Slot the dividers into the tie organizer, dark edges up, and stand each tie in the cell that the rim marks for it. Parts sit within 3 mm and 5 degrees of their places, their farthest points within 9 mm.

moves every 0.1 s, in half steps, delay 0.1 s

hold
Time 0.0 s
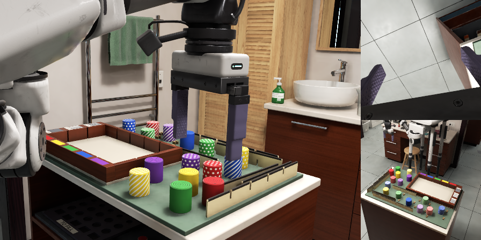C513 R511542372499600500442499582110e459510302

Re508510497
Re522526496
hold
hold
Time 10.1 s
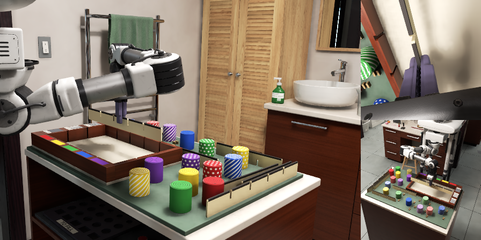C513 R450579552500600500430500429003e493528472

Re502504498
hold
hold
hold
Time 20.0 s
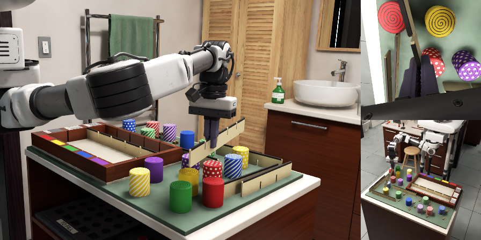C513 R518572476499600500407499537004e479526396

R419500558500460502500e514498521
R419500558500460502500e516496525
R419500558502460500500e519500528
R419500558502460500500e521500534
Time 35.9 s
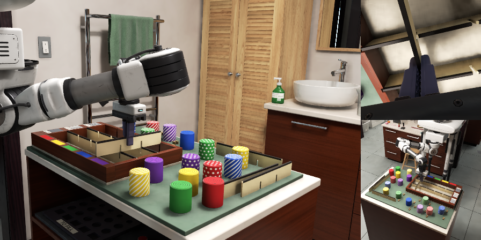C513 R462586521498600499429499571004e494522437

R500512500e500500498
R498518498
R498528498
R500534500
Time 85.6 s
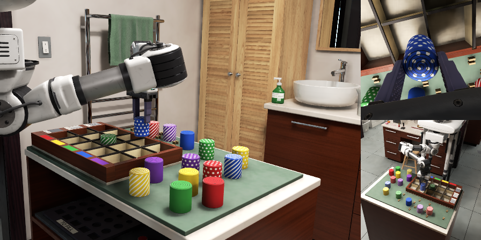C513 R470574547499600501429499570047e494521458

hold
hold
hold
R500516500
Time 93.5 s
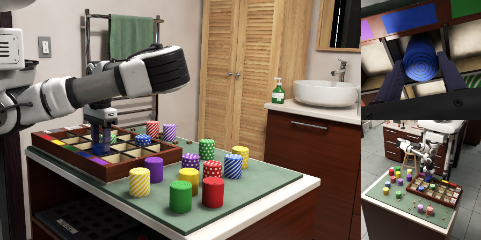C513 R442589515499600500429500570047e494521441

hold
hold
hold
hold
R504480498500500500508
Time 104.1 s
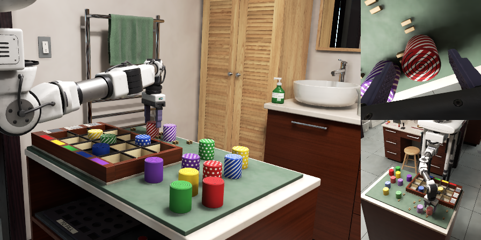C513 R474590609499600501442499581064e462536519

hold
hold
hold
R500498500
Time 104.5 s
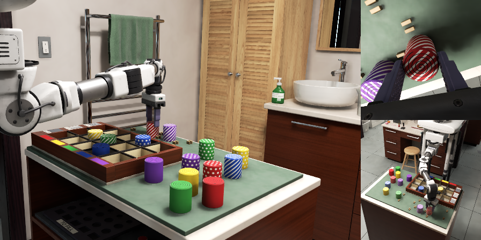C513 R474590609499600501442498581047e462536519

R498478500
R494452497
R475428486e509452487
R455418474e521446470
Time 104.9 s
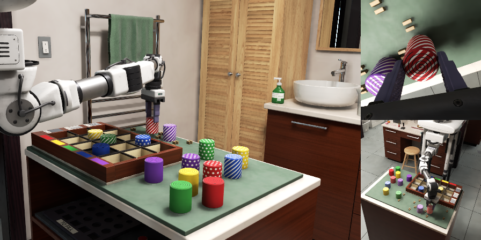C513 R472582608499600501442499581047e463532518

R432430460e534450459
R415452452e538462454
R402474445e536470454
R398486444e529478463
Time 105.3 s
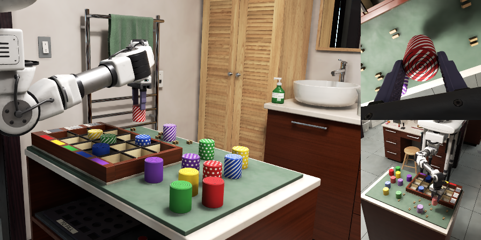C513 R456571599499600501442499581047e470523509

R398496442e521482470
R396500442e514484477
R396502444e507486485
R396502444e503486490
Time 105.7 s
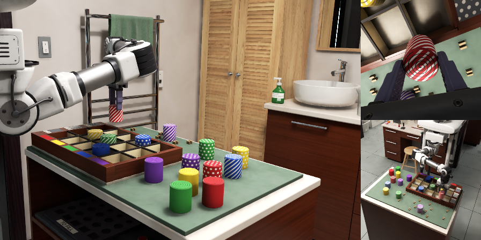C513 R435571586500600501442499581047e473519504

R398504444e500490496
R402510445e494492503
R424520457e495500507
R449524473e495504509
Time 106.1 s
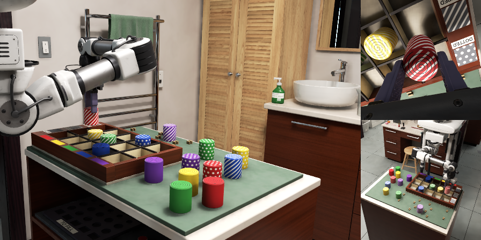C513 R416573575500600500442500581047e472517504

R475518486e498504504
hold
hold
hold
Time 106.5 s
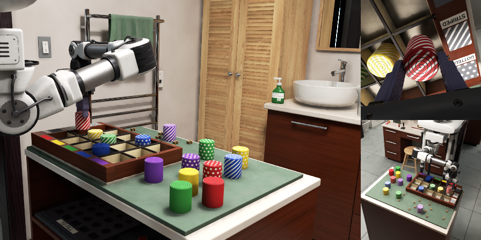C513 R413575573499600500442500581047e472518504

hold
R502516502
R502534502
R502552500
R500558500
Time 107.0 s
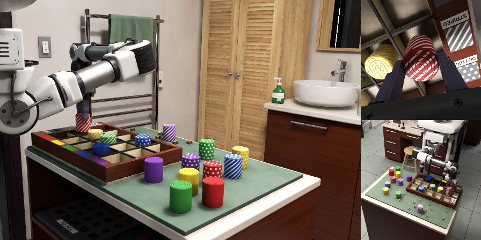C513 R413580573499600500442500582047e473521505

R500548500e503520506
R500532500500500500521e498506504
R500514500e500500500
Re502506500
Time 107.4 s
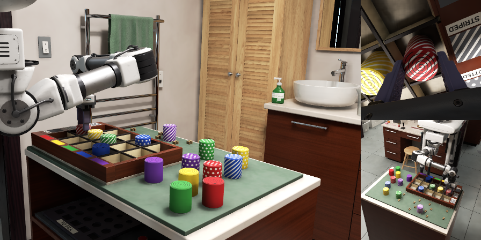C513 R413589573499600500442500582048e473523505

hold
R500500500
hold
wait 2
R506484501500500500508
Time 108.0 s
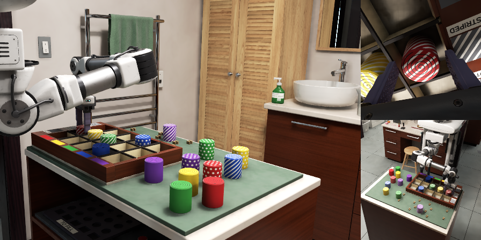C513 R413589573499600500442500582068e474524506

R519466506
R550460515
R577466523e516490476
R595478527e516492476
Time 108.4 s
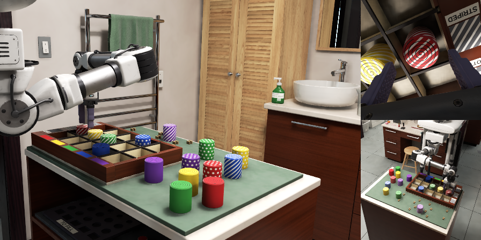C513 R420582576499600500442499582076e475522503

R601486528e516502480
R603494530e515508485
R604498532e511510489
R601500530e508514495
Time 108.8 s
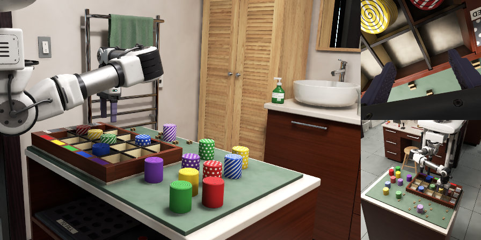C513 R440580582499600500442499582076e478523499

R601500530e504512500
R601500530e500510504
R601500530e495512513
R601502530e491514515
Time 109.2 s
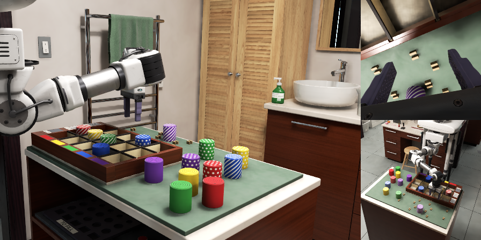C513 R461580589498600500442499582076e479526500

R601502530e486514523
R601504530e479514530
R595506529
R577510523
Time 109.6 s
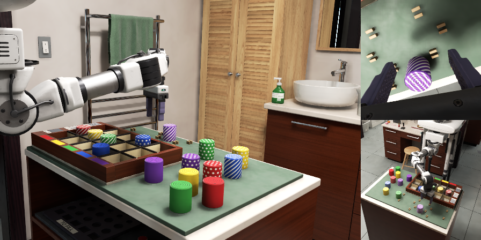C513 R482580596498600500442499582076e474529506

R552510515
R525508508
hold
R500500502
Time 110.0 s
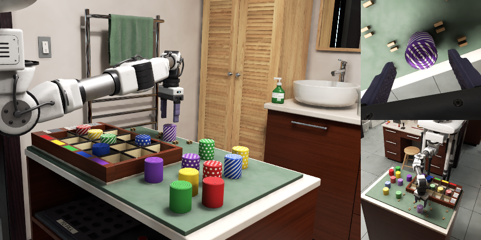C513 R492582598499600501442499581076e471532510

hold
hold
R500518502
R500536502
R500544500
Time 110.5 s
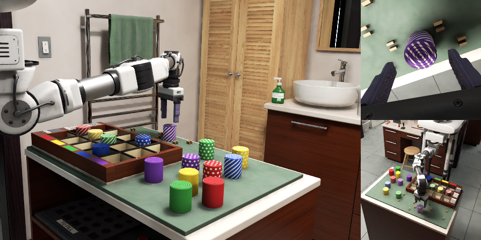C513 R492584599499600501442499582076e471533510

R500536498
R500520500
R500508500
hold
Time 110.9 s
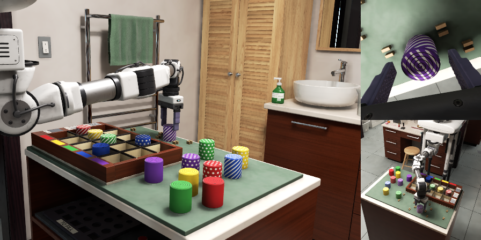C513 R492590599499600501442499582076e472536510

R500500500500500500469
hold
hold
hold
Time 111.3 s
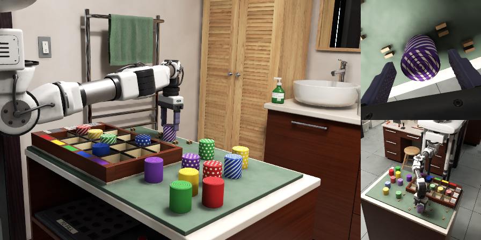C513 R492590599499600501442499582065e472536510

hold
hold
R500496500
R500480500
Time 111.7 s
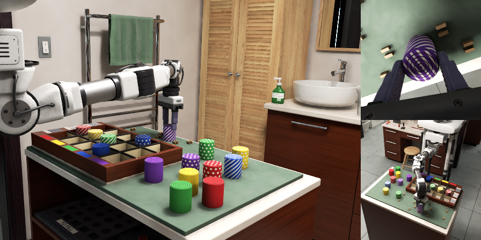C513 R492590599499600501442499582048e472536510

R500458496500500500496
R494430482e510458477
R490414463e524444459
R484420439e542446432
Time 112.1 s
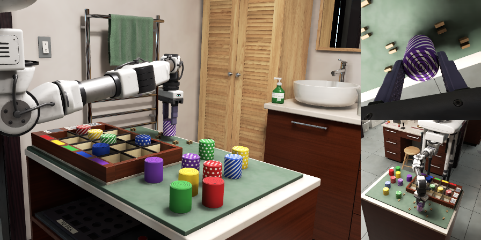C513 R491580596499600501442499581047e475528506

R480440418e554458410
R477462404e556468394
R472478396e550472393
R470490394e542478393
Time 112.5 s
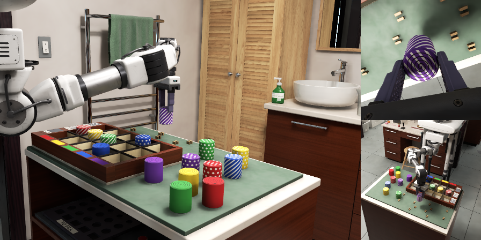C513 R487569579500600501442499582047e486521486

R471496392e534484396
R473500392e528488397
R472500394e520488398
R472500394e514490400
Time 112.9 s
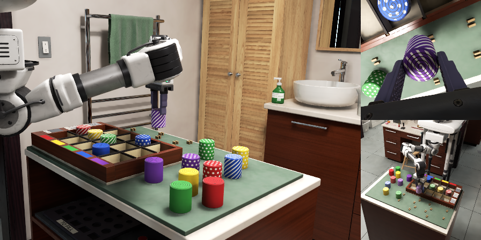C513 R481568557500600501442499582047e492517464

R472502394e508494399
R472502394e504498399
R472504394e498500400
R472510394e494504400
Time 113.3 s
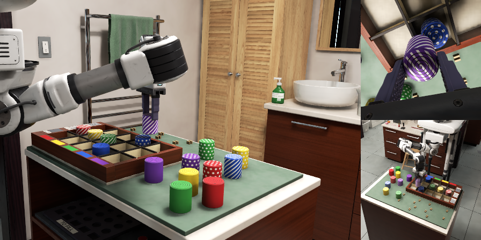C513 R476569535500600500442500582047e493516443

R474520402e491510406
R481530428
R488534457
R494522482
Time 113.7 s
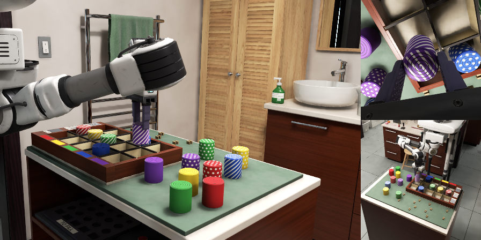C513 R471573517500600500442500582047e492519428

hold
R500500500
hold
R500504500
R502516500
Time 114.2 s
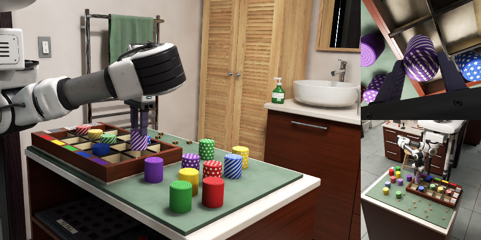C513 R471576516499600500442500582047e492520427

R502532502
R500550502
R500558500e506522501
R500548500e504514500
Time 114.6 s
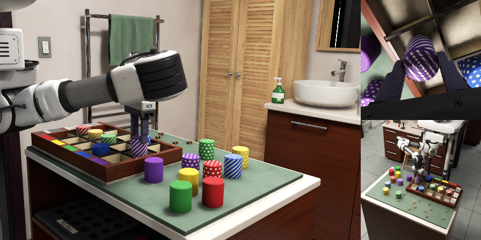C513 R471585516499600500442500582047e493524428

R500532500500500500521
hold
R500504500
hold
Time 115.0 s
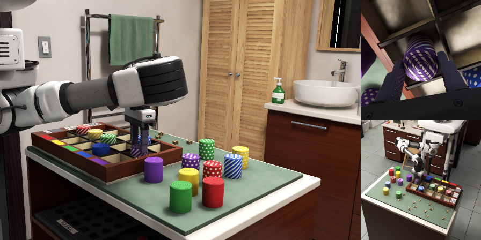C513 R471589516499600500442500582047e493525428

hold
hold
hold
hold
R502484498500500500508
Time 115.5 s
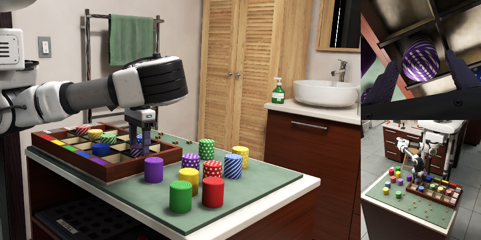C513 R471589516499600500442500582068e493525428

R510468495
R535454487500498500500
R558454478500496500500
R578464472500494500500
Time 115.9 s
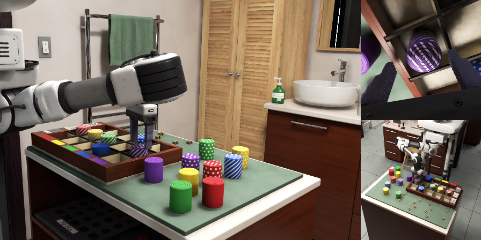C513 R476582514499600500441499581076e492523424

R587480467500494500500e488502463
R593492467500494500500
R593498465500494498500
R589506467500494498500
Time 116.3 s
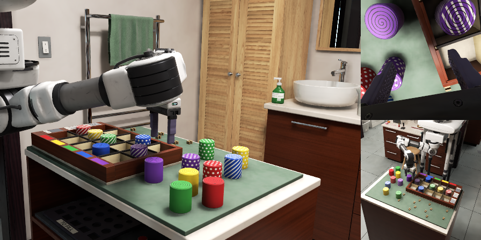C513 R494578508499600500438499578076e490525417

R585514468e496514482
R564520476500496500500
R539522486
R516516494
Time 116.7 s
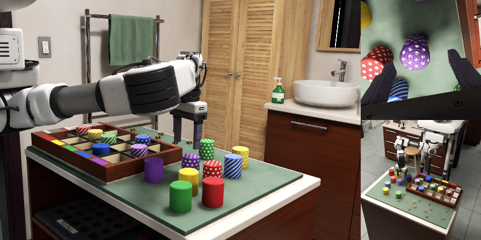C513 R509581503499600501435499576076e490529414

hold
R500500500
R500500500
R500504500
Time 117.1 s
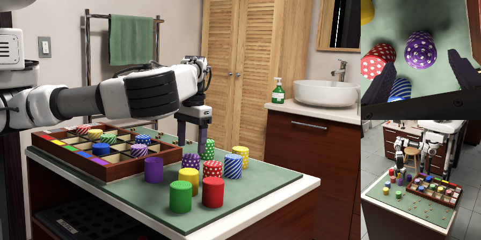C513 R510582502499600501435499576076e490529414

R500518500
R500534502
R500542502
R500538500
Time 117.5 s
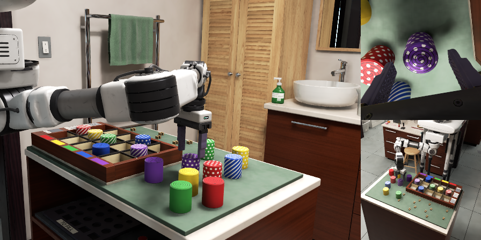C513 R511588503499600501435499576076e490533414

R500522500
Re500498502
R500500500
R500498500500500500469
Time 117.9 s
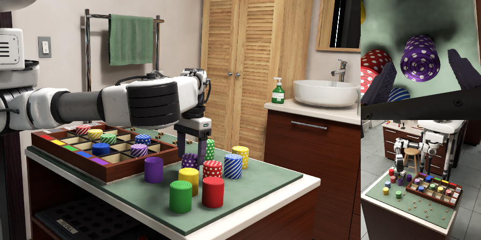C513 R511591503499600501435499576076e490533414

hold
R500500500
hold
hold
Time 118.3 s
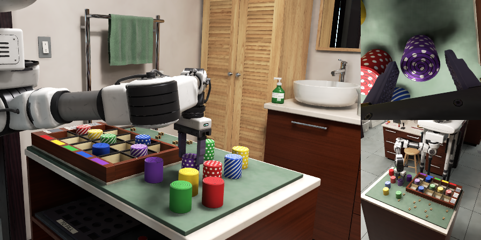C513 R511591503499600501435499576053e490533414

hold
R500496500
R500480500
R498458502
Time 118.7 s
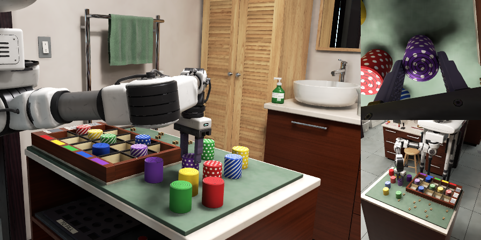C513 R511589503499600501435499576047e490533414

R491430511e497462510
R480412524e498450522
R462418544e504452538
R448438561e509462551
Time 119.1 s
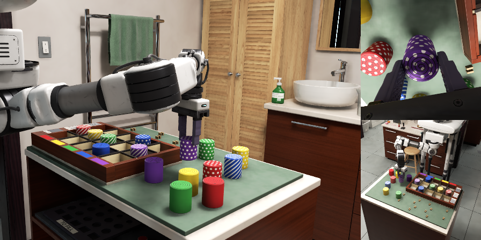C513 R506574507499600501435499576047e490524418

R437464572e512470563
R431484579e513480571
R430504581e513490575
R435518577500500500500e513498573
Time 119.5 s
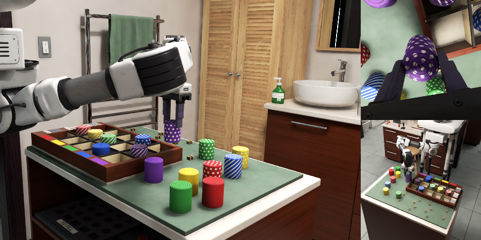C513 R492569523499600500435499576047e493520432

R453530555e509504555
R473534531
R489524511
hold
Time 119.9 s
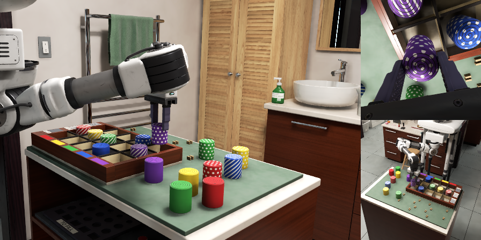C513 R485575531499600500435499576047e494521440

hold
R500500500
R500504500
R500516500
R500532500
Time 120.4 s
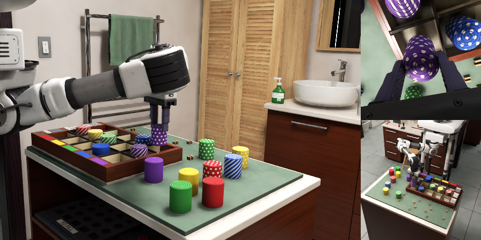C513 R485576531499600500435499576047e494522440

R500550500
R500558502
R500548500e504518500
R500532500500500500521
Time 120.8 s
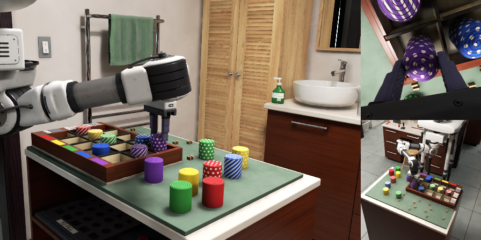C513 R485586531499600500435499576047e496527440

hold
R500504500
hold
hold
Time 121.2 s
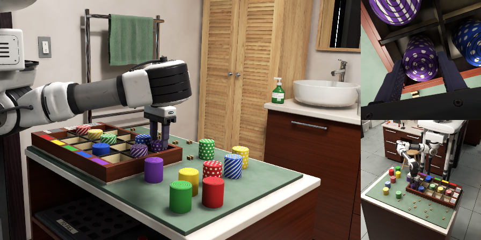C513 R485589531499600500435499576051e496528440

hold
hold
hold
R508482503500500500508
R521462508
